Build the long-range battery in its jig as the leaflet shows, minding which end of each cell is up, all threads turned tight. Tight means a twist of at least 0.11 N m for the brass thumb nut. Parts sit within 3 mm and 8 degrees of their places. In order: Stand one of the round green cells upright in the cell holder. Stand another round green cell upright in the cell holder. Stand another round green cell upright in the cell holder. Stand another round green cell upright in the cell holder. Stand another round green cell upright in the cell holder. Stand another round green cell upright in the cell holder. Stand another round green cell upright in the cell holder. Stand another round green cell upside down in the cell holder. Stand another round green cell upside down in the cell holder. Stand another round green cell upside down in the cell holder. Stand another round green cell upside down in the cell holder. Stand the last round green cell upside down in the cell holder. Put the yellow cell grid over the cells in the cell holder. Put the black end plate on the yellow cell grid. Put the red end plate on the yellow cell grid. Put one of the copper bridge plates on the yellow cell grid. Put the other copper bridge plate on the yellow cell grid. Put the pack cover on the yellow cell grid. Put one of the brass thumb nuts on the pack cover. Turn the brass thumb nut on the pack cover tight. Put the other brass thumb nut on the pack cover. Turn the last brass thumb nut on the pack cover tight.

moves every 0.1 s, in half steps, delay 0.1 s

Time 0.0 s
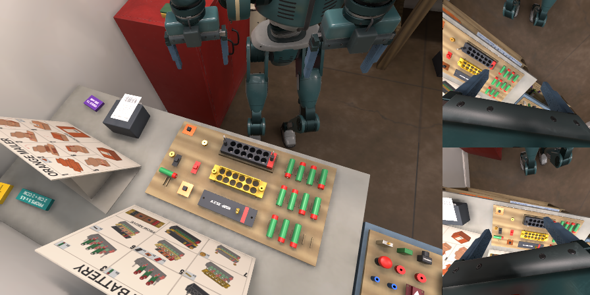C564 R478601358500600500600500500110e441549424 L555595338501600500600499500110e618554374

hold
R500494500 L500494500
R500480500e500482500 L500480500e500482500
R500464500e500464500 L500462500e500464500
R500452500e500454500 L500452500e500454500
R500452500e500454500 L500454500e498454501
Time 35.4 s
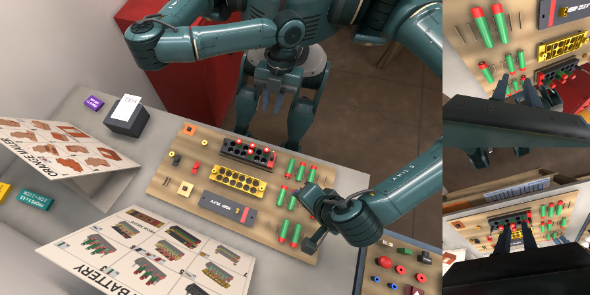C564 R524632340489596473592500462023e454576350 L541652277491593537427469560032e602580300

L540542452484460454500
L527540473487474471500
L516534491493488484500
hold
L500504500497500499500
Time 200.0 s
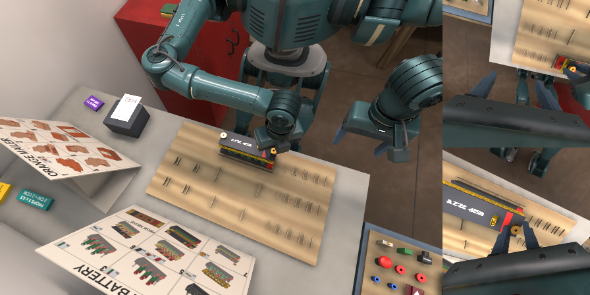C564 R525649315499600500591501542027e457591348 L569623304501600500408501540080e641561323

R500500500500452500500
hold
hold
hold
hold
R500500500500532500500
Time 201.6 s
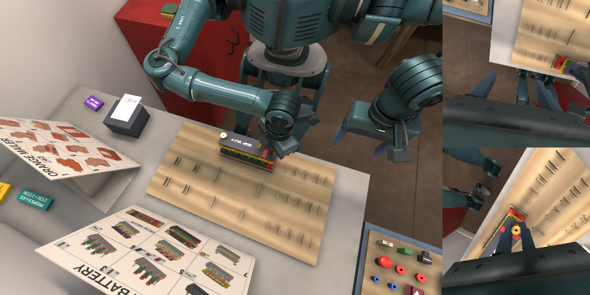C564 R525649315499600500524500403018e457594349 L569623304501600500408501540080e641561322

R500500500501622502500
R500500500500624500500
R500500500500624500500
R500500500500624500500
R500500500501622502500
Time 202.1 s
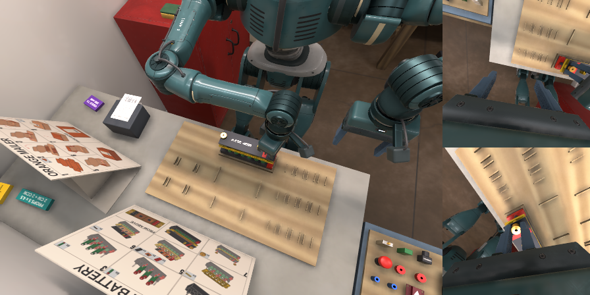C564 R525649315499600500423500436018e457596349 L569623304501600500408501540080e641561322

R500500500501622502500
R500500500499624503500
R500500500499624503500
R500500500500624500500
R500500500500622500500
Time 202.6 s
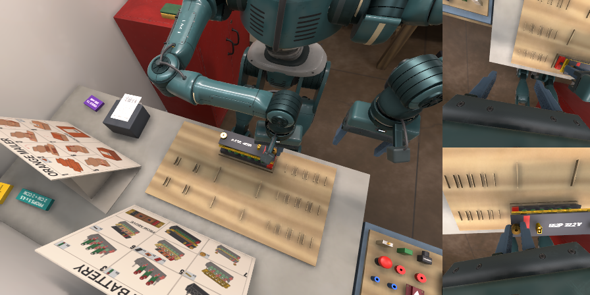C564 R525649315499600500409499542018e457599349 L569623304501600500408501540080e641561322

R500500500501622502500e503522503
R498500501501624502500
R498500501501620502500
R498500501501604502500
R500500500501584502510
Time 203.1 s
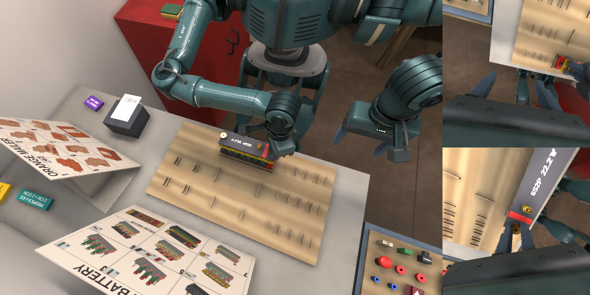C564 R525649315499600500492500600017e458604350 L569623304501600500408501540080e641561323

R500500500500548500500
R500500500500518500500
hold
R501500502500494500500
R501500502500466500500
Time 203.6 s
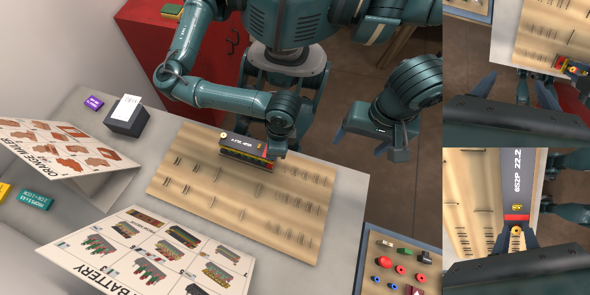C564 R525649315499600500513500599028e458605350 L569623304501600500408501540080e641561323

R500500500500436500500
R499500498500408500500
R500500500500388500500
R500500500500378500500
R500500500500378500500
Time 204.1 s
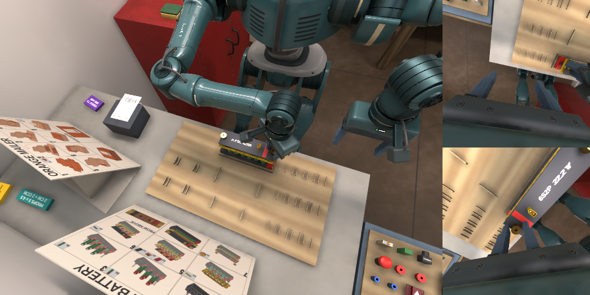C564 R525649315499600500434499575028e458601349 L569623304501600500408501540080e641561323

R500500500502378499500
R500498500502378499500
R500500500499376498500
R500500500499376498500
R500500500500376500500
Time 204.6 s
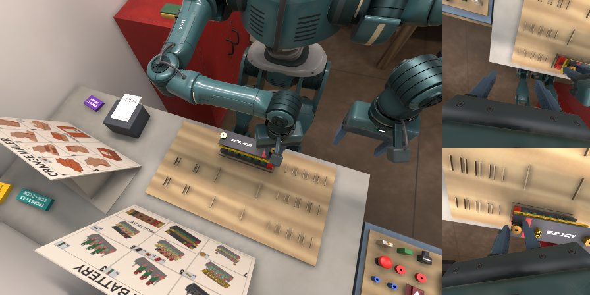C564 R525649315499600500403499474028e457597349 L569623304501600500408501540080e641561323

R500500500500378500500
R500500500501378497500
R500498500502378499500
R500500500500376500500
R502500499499376498500
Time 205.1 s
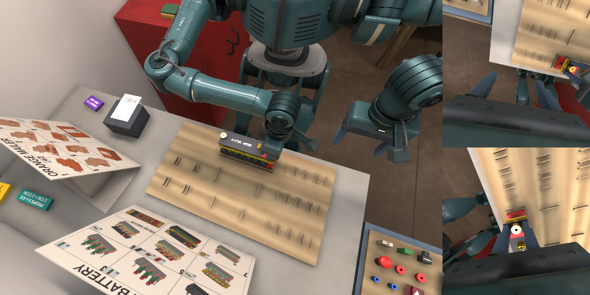C564 R525649315499600500482500402028e457594348 L569623304501600500408501540080e641561323

R500500500499378498500
R500500500500378500500
R500500500500376500500
R500500500500376500500
R500500500500378500500
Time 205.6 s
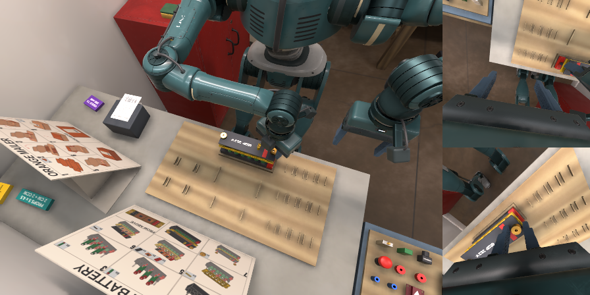C564 R525649315499600500580501441028e457592348 L569623304501600500408501540080e641561323

R500500500502378499500
R500498500502376499500
R500500500500380500500
R500500500500396500500
R500500500500416500472
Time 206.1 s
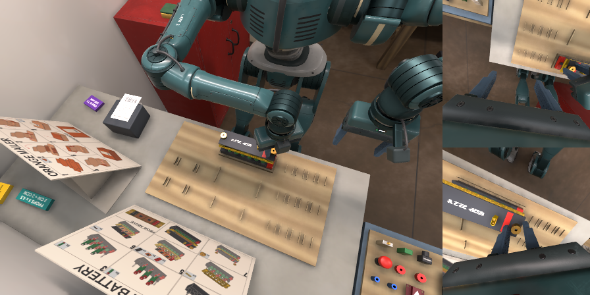C564 R525649315499600500591501542028e457590348 L569623305501600500408501540080e641561323

R500500500500452500500
R500500500500482500500
hold
hold
hold
R500500500500532500500
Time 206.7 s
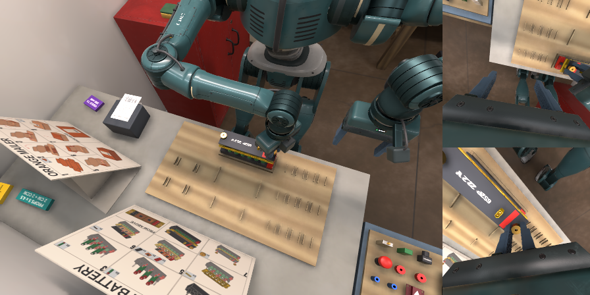C564 R525649315499600500580501561018e457590348 L569623304501600500408501540080e641561323

R500500500500568500500
R500500500500596500500
R500500500500612500500
R500500500500622500500
R500500500500624500500
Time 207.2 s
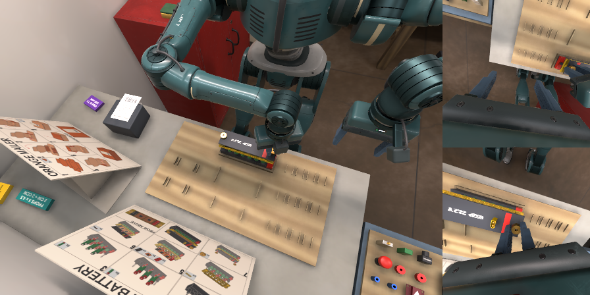C564 R525649315499600500600501491018e457591348 L569623304501600500408501540080e641561323

R500500500500624500500e502510499
R500500500501624502500
R500500500501622502500
R500500500501622502500
R500500500500624500500e501514502
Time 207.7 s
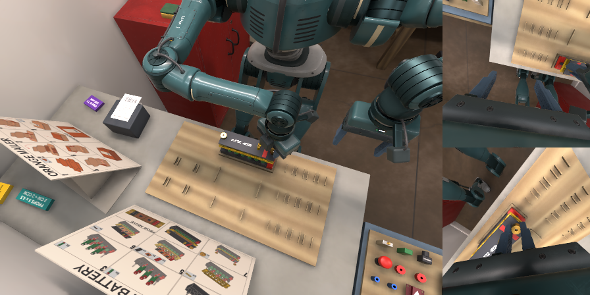C564 R525649315499600500535501406018e457593348 L569623304501600500408501540080e641562323

R500500500500624500500
R500500500500622500500
R500500500501622502500
R500500500501624502500
R500500500501624502500
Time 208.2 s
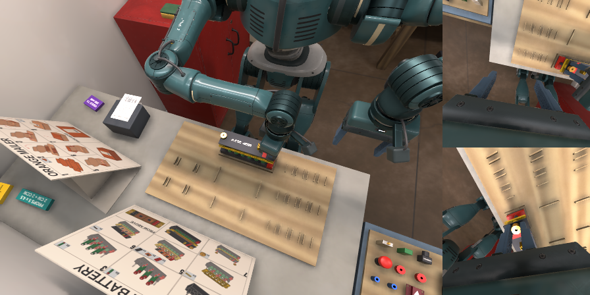C564 R525649315499600500431500428018e457596349 L569623305501600500408501540080e641561323

R500500500498622501500
R500500500498622501500
R500500500500624500500
R500500500501624502500e503522503
R500500500501624502500
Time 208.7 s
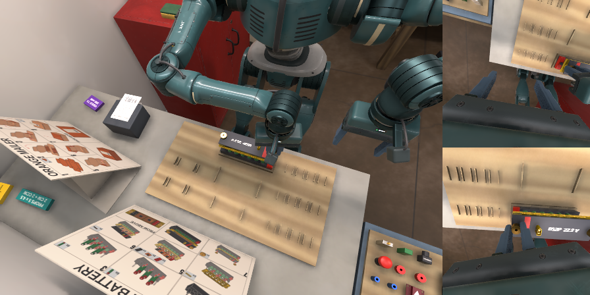C564 R525649315499600500405499531018e457599349 L569623304501600500408501540080e641561323

R500500500501622502500
R500500500500622500500
R498500501500620500500
R498500501501606502500
R498500501501584502510
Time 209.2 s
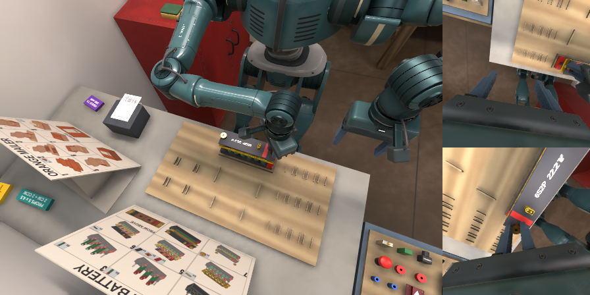C564 R525649315499600500484500599018e458604350 L569623304501600500408501540080e641561323

R500500500500548500509
R500500500500518500500
hold
R501500502500494500500
R501500502500468500500
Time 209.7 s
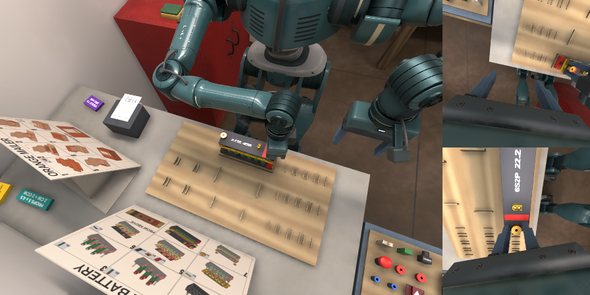C564 R525649315499600500514500599027e458604350 L569623304501600500408501540080e641561323

R500500500500436500500
R499500498500408500500
R500500500500388500500
R500500500500380500500
R500500500502378499500
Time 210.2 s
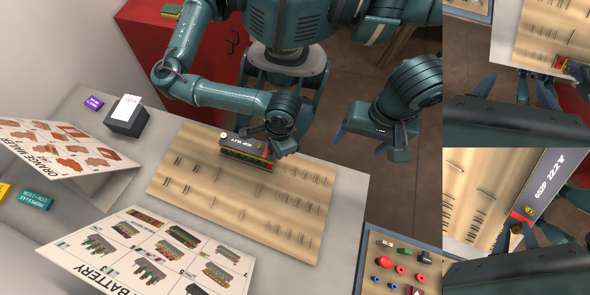C564 R525649315499600500444500583027e458601349 L569623304501600500408501540080e641561323

R500500500502376499500
R500500500499376498500
R500500500499378498500
R500498500499378498500
R500498500500376500500
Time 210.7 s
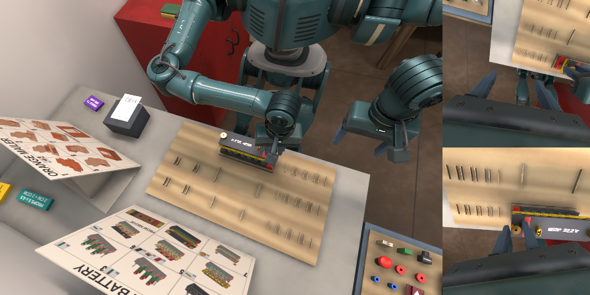C564 R525649315499600500401499486027e457597349 L569623305501600500408501540080e641561323

R500500500500376500500
R502500499500378500500
R500500500500378500500
R500500500502376499500
R500500500502376499500
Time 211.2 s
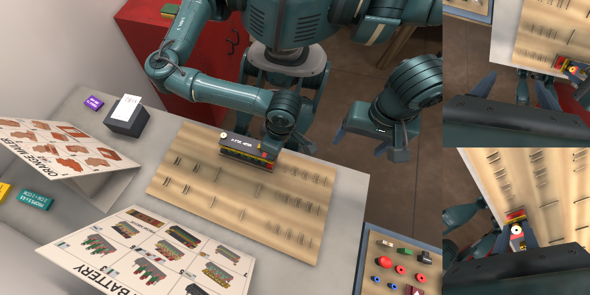C564 R525649315499600500470499405027e457594348 L569623304501600500408501540080e641561323

R500500500499378498500
R500500500499378498500
R500500500500378500500
R500500500500376500500
R500500500502376499500
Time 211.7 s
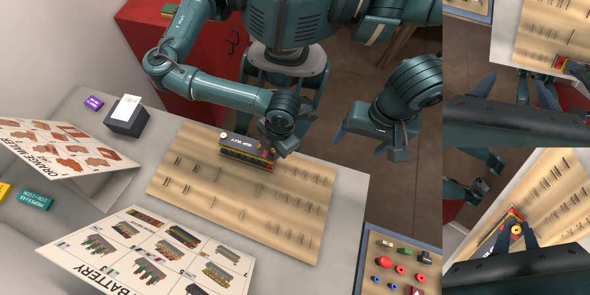C564 R525649315499600500573501431027e457592348 L569623304501600500408501540080e641561323

R500500500502378499500
R500500500500378500500
R500498500499380498500
R500498500500394500500
R500500500500416500473
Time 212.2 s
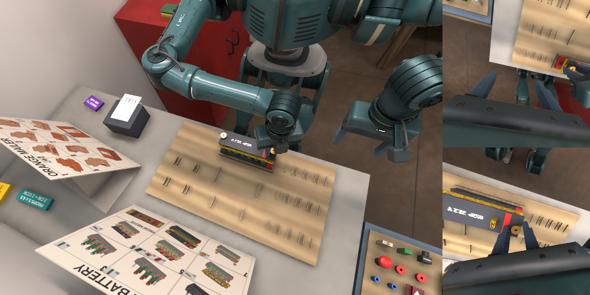C564 R525649315499600500594501533027e457590348 L569623304501600500408501540080e641561323

R500502500500452500500
hold
R500500500500498500500
hold
hold
R500500500500532500506
